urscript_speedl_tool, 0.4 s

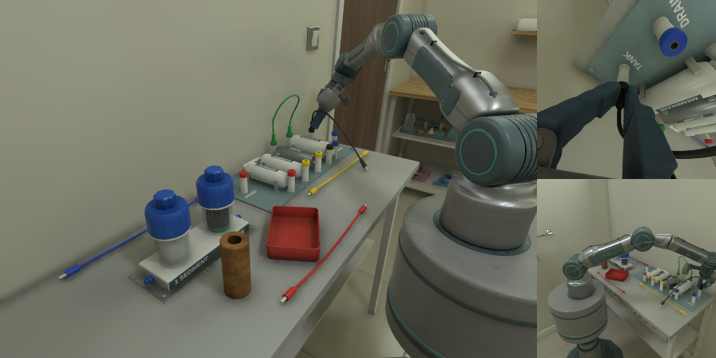R 182 420 1272, -43 90 -2, -10 -7 -99, 11. Base. Camera 508, 0 46 89, 100 0 0

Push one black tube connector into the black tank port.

speedl(in_tool([0.000, 0.003, -0.003, 0.01, -0.01, -0.01]), a=5)
rq_move(183)
set_base([0.000, 0.000, 0.000])
